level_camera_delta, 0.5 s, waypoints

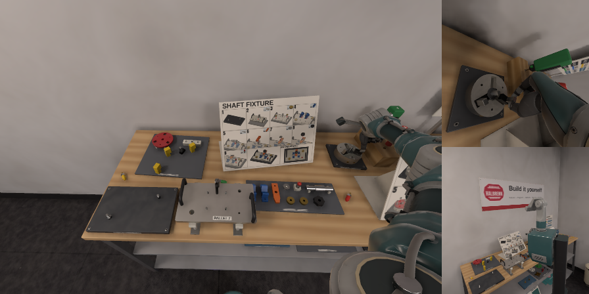R 619 575 526, 24 95 -19, 62 0 78, 1, tips 15 35 125, 16 57 126, 7 45 63, -10 43 56, -22 42 51. Base. Head -20 47. Camera 667, 0 73 68, 100 0 0

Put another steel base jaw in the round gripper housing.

R500502500502502502499t502512497i502488496r500500500l500500500 B500500500
